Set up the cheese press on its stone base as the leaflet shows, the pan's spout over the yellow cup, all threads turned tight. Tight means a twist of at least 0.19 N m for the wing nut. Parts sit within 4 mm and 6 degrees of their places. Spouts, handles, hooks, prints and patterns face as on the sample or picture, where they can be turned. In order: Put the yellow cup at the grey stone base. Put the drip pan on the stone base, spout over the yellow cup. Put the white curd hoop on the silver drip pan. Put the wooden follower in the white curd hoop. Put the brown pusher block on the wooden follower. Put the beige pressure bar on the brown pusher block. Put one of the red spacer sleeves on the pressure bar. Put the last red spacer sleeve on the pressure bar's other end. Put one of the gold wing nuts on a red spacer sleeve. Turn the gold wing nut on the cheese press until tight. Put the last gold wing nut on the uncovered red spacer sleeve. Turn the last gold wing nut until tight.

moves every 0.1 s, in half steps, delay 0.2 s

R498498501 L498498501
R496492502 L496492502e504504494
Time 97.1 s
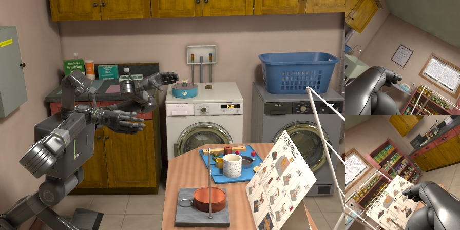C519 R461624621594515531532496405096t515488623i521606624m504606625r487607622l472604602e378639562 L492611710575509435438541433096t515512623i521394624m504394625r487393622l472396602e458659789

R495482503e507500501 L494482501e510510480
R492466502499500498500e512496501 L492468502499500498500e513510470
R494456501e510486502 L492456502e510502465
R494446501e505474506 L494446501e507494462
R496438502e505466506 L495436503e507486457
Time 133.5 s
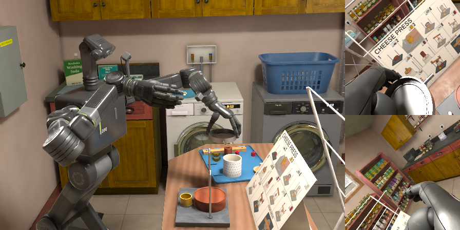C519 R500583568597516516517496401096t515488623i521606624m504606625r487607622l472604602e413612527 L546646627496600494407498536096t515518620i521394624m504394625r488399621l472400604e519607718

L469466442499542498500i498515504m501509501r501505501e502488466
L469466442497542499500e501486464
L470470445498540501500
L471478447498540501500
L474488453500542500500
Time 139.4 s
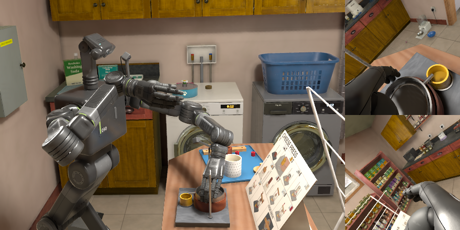C519 R500583568597515516517496401096t515488623i521606624m504606625r487607622l472604602e412611527 L529693594495600503537499593096t515521618i521386619m504385621r488385617l472389598e516642686

L502428504498486505500
L503422505496474511500
L513422514493466514500
L523432527491464515500
L542452544494464516500e510480559
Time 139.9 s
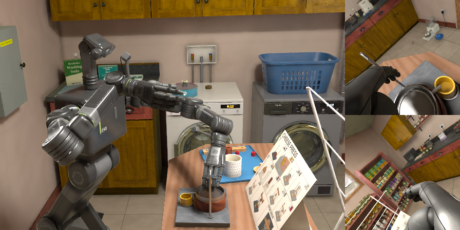C519 R500583568598515516517496401096t515488623i521606624m504606625r487607622l472604602e412611527 L530678594489599499522503598096t515521618i521386619m504385621r488385617l472390598e519636691

L555474558494462516500
L568486570494462516500
L568490572491462515500
L566492575493462514500
L559492576493462514500
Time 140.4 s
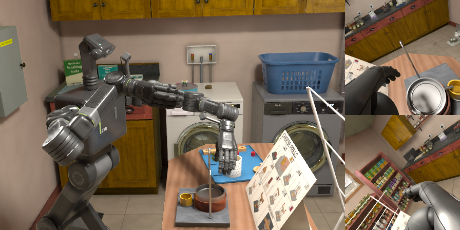C519 R500583568597516516517496401096t515488623i521606624m504606625r487607622l472604602e413612527 L544671608478597488488510599096t515521618i521386619m504385621r488385617l472390598e520634707

L554492579494464516500
L548492584492462517500e488498574
L538494586493462514500e483494578
L531492591493462514500e479494583
L521492594493464514500e472496583
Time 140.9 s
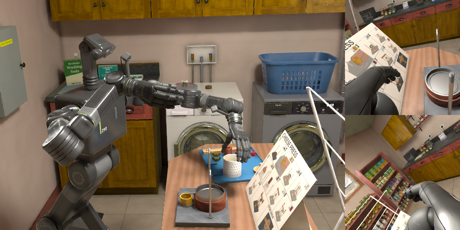C519 R500583568597516516517496401096t515488623i521606624m504606625r487607622l472604602e412612527 L557669627472592474455512589096t515521618i521386619m504385621r488385617l472390598e517635726

L516494596494464516500e465494587
L511490596494464516500
L509494600494462516500
L506502594493462514500
L505516588493464514500
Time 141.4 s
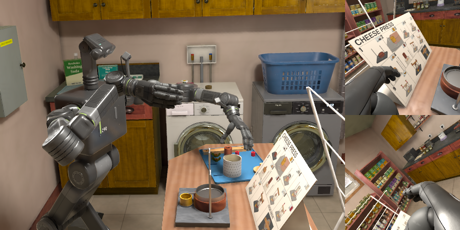C519 R500583569597516516517496401096t515488623i521606624m504606625r487607622l472604602e412612527 L562667651471586459428508569096t515521618i521386619m504385621r488385617l472390598e509633747

L504540571493464514500
L503564554493466514500
L499572531495472513500
L498564514497482508500
L497540503500490504500
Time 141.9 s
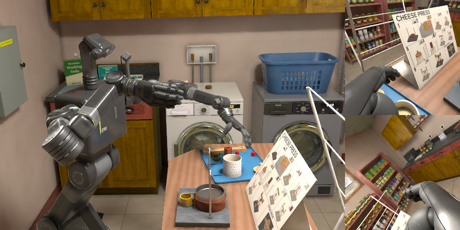C519 R500583569597516516517496401096t515488623i521606624m504606625r487607622l472604602e413612527 L563679667475580446410501544096t515521618i521386619m504385621r488385617l472390598e499634760

hold
hold
hold
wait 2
L498496496
L497496495
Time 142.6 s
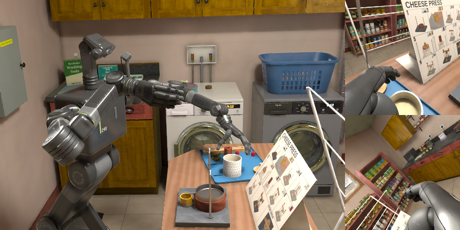C519 R500583569597516516517496401096t515488623i521606624m504606625r487607622l472604602e413612527 L563684667476580445408500540096t515521618i521386619m504385621r488385617l472390598e499635760

hold
hold
hold
L498514501497500499500t500495503i500504503m500505503r500505503l500509506
L498532501
L497540499t500494503i500506503m500505503r500506503e504508494
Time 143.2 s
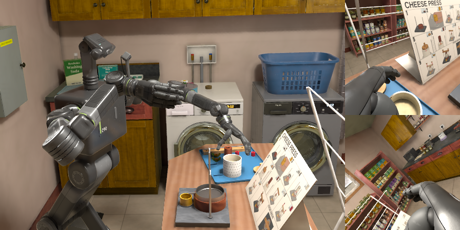C519 R500583569597516516517496401096t515488623i521606624m504606625r487607622l472604602e413612527 L563684667476580445408500540096t515521618i521386619m504385621r488385617l472390598e499635760

L497534499t500495503i500508504m500505503r500506502l500504502
L497532499t500496502m500505502r500505501l500504502
L497530499t500496502m500506501r499504501
L497518499t500495502i500502501m500506500r499506501l500498499
Li500505501m500505500r500506500l500498499
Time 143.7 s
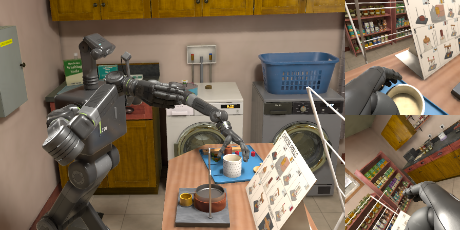C519 R500583569597516516517496401096t515488623i521606624m504606625r487607622l472604602e413612527 L563693667476579444408500540096t515513622i521396625m504394625r488394621l472401605e500638759

Lt500496501i500507500m500505500r500505500l500501501
Lt500496501i500505500m500505500r500505500l500499499
Lt500494501i500504500m500505500r500505500l500501500
Lt500495500i500505500m500505500r500505500l500503501
Lt500496500i500505500m500505500r500505500l500506502
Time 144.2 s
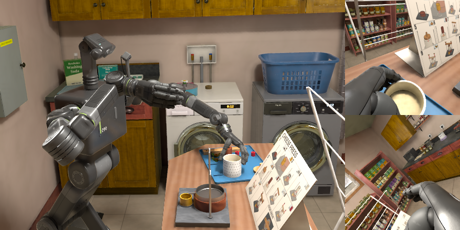C519 R500583569597516516517496401096t515488623i521606624m504606625r487607622l472604602e413612527 L563695667476579444408500540090t515507624i521403625m504402625r487402622l472402606e500638758

Lt500497500i500505500m500505500r500505500l500505502
Lt500501500i500498500m499500500r500505500l499506501
Lt500489501i500505500m500502500l499500500
Lt501476501i500512501m500505500
Lt502465499i499518500m500509499
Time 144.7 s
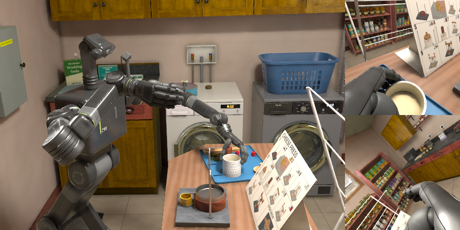C519 R500583569597516516517496401096t515488623i521606624m504606625r487607622l472604602e413612527 L563695667476579444408500540083t515504624i521406625m504406625r487410621l473414610e500638758

Li499518500m500510499r500506500
Li499519500m500512499l500498499
Lt501468498
hold
Lt500468498
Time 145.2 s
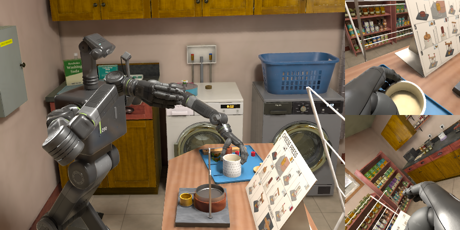C519 R500583569597516516517496401096t515488623i521606624m504606625r487607622l472604602e413612527 L563695667476579444408500540078t516500625i521408625m504407625r487411621l474414610e500638758

L498488496
L498464492500502500500
L497440475500504500500
L495422447500510500500
L490422421500512500500
L490418408500514500500
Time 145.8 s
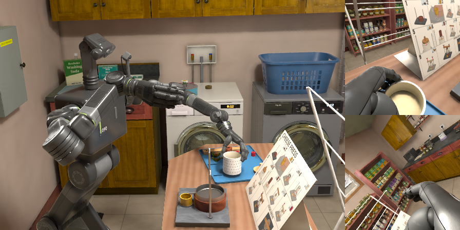C519 R500582569597516516517496401096t515488623i521606624m504606625r487607622l472604602e413612527 L563688664475579444409500542078t515500625i521408625m504407625r487411622l474415610e501636757

L491418405500514500500
L492418407500514500500e542480439
L488418407499514498500e540476435
L480416410499514498500e539474431
L476416414499514498500t499468498i500519500r501506500e533472434
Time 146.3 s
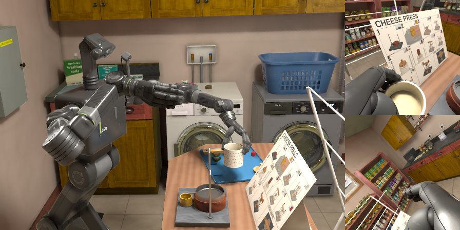C519 R500583569597516516517496401096t515488623i521606624m504606625r487607622l472604602e413612527 L561668641468579448415500552078t515500625i521408625m504407625r487411622l474415610e512633742

L469414415500514500500
L462414418500514500500
L455412422500514500500
L451414428499514498500
L445414433500514500500
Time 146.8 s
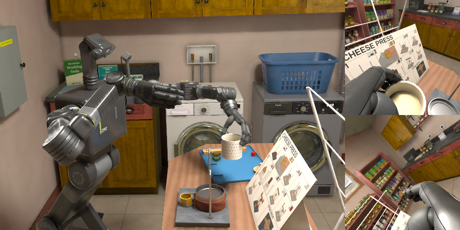C519 R500583568597516516517496401096t515488623i521606624m504606625r487607622l472604602e413612527 L553648620462579452422500563078t514500625i521408625m504407625r487411621l474415610e519625726

L439418436500516500500e510458440
L431426433498518501500e506458442
L431456433497518499500
L437510439500520500500
L452560454500520500500
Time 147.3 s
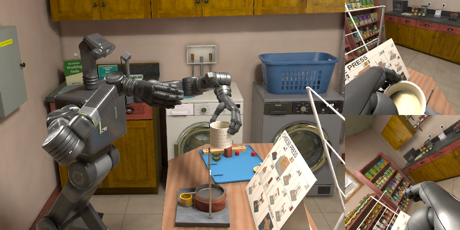C519 R500583568597516516517496401096t515488623i521606624m504606625r487607622l472604602e413612527 L538629602455579458432500573078t514500625i521408625m504407625r487411621l474414610e521616711

L473598475500518500500
L490614493498512501500
L499618503500510500500e496564502
L499616503500508500500e494560501
L499612503500508500500t502468499i499519500e492558497
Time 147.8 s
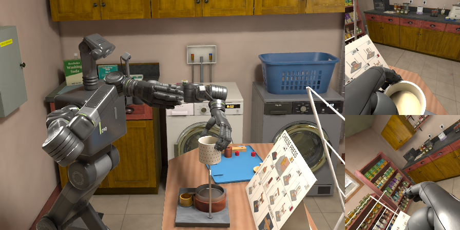C519 R500583568597516516517497401096t515488623i521606624m504606625r487607622l472604602e413612527 L530648594450579465443500582078t514500625i521408625m504407625r487411621l473414610e521629706

L499604503500508500500e491556495
L498584501e492544493
L498560501499504498500
L498530501
L499506503
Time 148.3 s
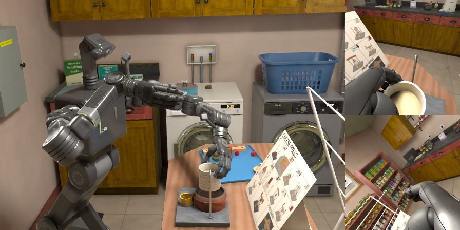C519 R500583568597516516517496401096t515488623i521606624m504606625r487607622l472604602e412611527 L530674594448579468448500586078t515500625i521408625m504407625r487411622l473414610e519641705

L499494503500500500500
hold
hold
L498500501
L499504503
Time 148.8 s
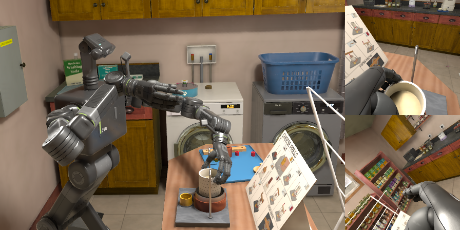C519 R500583568597515516517496401096t515488623i521606624m504606625r487607622l472604602e412612527 L530676594448579469449500586078t515500625i521408625m504407625r487411622l473414610e519642705

L499508503
L499508503
L498508501
L499508503
L499504503
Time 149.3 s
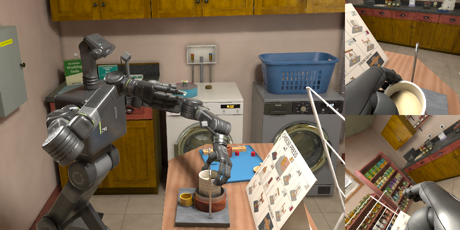C519 R500583568597516516517496401096t515488623i521606624m504606625r487607622l472604602e412612527 L530679594448579469449500586078t515500625i521408625m504407625r487411622l473413610e518643705

hold
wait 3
L498498505
hold
Lt500468499m501510500
hold
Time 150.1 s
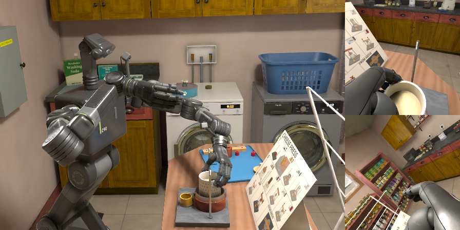C519 R500583568597516516517496401096t515488623i521606624m504606625r487607622l472604602e412612527 L530680595448579469449501586078t515500625i521408625m504407625r487411622l473413610e518644705

hold
Lt500481501i499511501m500506500r501503500l500499500
Lt500497500i500502500m500501500r500501500
Lt500501500i500499500m500499500r500499500
Lt500501500i500498500m500498500r500498500l500499500
Lt500501500i500498500m500498500r500497500l500498499
Lt500501501i500498500m500497500r500497500l500497499
Lt500505500i500494500m500494500r500492500l500491497
Li500494500r500491500l500492497
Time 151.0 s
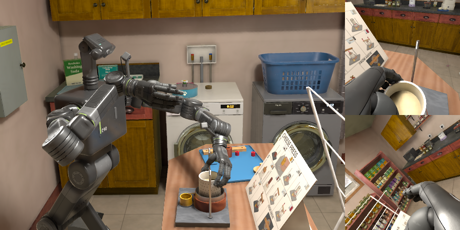C519 R500583568597516516517496401096t515488623i521606624m504606625r487607622l472604602e412612527 L530680595448579469449500586084t515504624i521406625m504404625r487408622l473412610e518644705

Lt501503499l499492497
L498500501t501502500l499493497
Lt501501500
Lt500499500r500499500
L499486503t500497501
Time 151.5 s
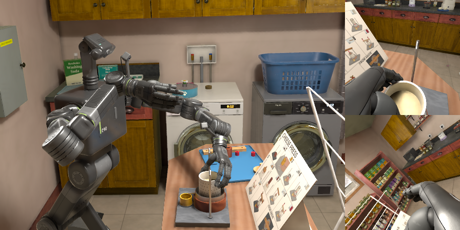C519 R500583568597516516517496401096t515488623i521606624m504606625r487607622l472604602e412612527 L530680595448579469449500586096t515510624i521399625m504399625r487399622l472400605e518644705

L499462503
L499438503
L498432501
L498442501
L498466501e504478500
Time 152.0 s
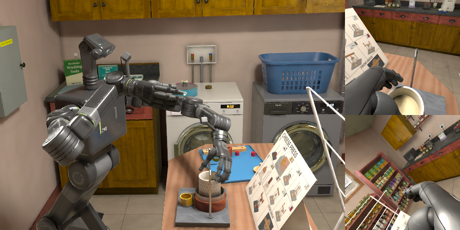C519 R500583568597515516517496401096t515488623i521606624m504606625r487607622l472604602e412612527 L530671595448579469449500586093t515507625i521399625m504399625r487399622l472400604e519640706

hold
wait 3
Lt500501500i500499500
Lt500502500i501498500m501499500r500515500l500504502
Lt500504499i502496499m501497500r501541490l502527505
Lt500504499i502496499m502495500r502559461l506556489
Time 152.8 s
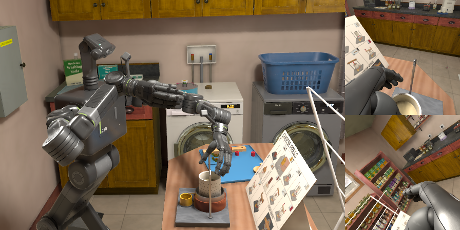C519 R500583568597515516517496401096t515488623i521606624m504606625r487607622l472604602e413612527 L530667595448579469449500586094t515507624i521399625m504399625r487399622l472400604e520637706

Lt500504499r502543451l507556460
Lm501497500r502519457l505532454
Lr501503479l501507469
Ll500499487
L499496503t500499501i500502501m500501500r500500497l500499494
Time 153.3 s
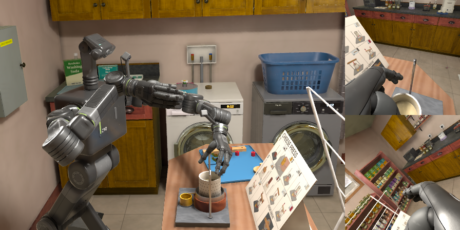C519 R500583568597515516517496401096t515488623i521606624m504606625r487607622l472604602e413612527 L530667595448579469449500586096t515512623i523394624m506394626r490459571l479462568e520637706

L499476503500496500500t500493501i500507501m500507500
L501446506501488497500t500489501i500511501m500512500
L510420517501480497500t500485501i500512500m500511500
L522412534502472499500t500487501i500511500m500511500
L540434554502466499500t500488500i500511500m500512500
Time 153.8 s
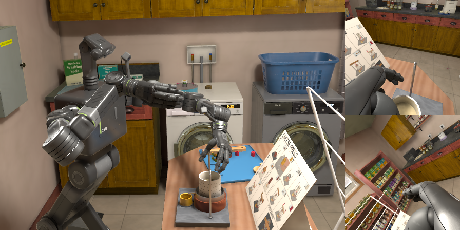C519 R500583568597516516517496401096t515488623i521606624m504606625r487607622l472604602e413612527 L531660595450580466445500583086t515504624i523404626m506403626r490460566l478461559e521632708

L558470572502466499500t500487500i500512500m500512500e494472564
L567508583502470499500t500488500i500511500m500512500e490492569
L569530583502474499500t500499500i500503500m500505500e487506563
L566544580502476499500t500491499i500504500m500505499r500500499l500500499e487514557
L565546578502478499500t500499500i500503500m500503500r500500501l501500500
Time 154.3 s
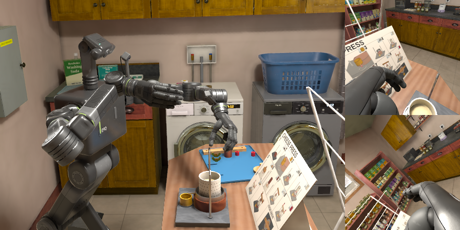C519 R500582568598515516517496401096t515488623i521606624m504606625r487607622l472604602e412611527 L544651610461581455424500565049t515484625i523421626m506420626r490460566l479461559e519626723

L565546578502478499500t500497500i500505500m500505500r500500501
L566548580504478498500t500495499m500504499r500500501
L565548578502476499500t501482496i500509498m500509497r500500497l500500498
L564546576502478499500t499500500i500501500m501500500r500500499l500500501
L565546578501478497500t499504501m500499501l500500501e486508531
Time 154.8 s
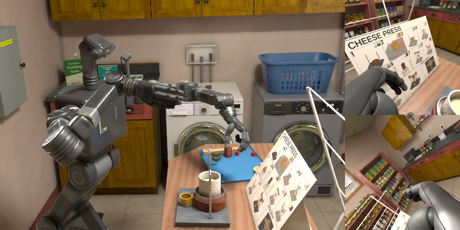C519 R500583568597516516517496401096t515488623i521606624m504606625r487607622l472604602e413612527 L561664629471582450413499549039t515479624i523426626m506426625r490460566l479461559e515631735

L565548578502478499500t499509502r500500501l500500501
L564546576502478499500r500500501
L564548576504476498500
L564546576503476497500
L564546576502478499500
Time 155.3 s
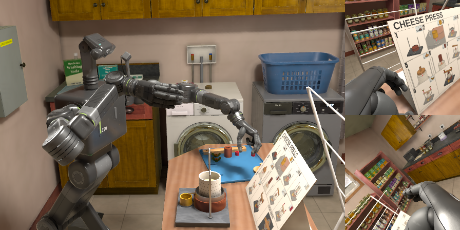C519 R500583569597516516517496401096t515488623i521606624m504606625r487607622l472604602e412612527 L579676649481583447405499531039t515480624i523427626m506427625r490460566l479461560e512634742

L563544574502478499500
L559542570502478499500
L545544554501484497500e501512493
L527544534501490497500
L511532515
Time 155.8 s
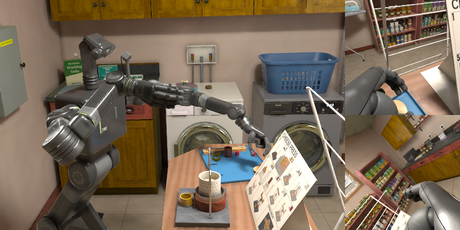C519 R500583569597516516517496401096t515488623i521606624m504606625r487607622l472604602e412612527 L595688667493584446401499513039t515480624i523427626m506427625r490460566l479461560e511638742

hold
hold
hold
hold
hold
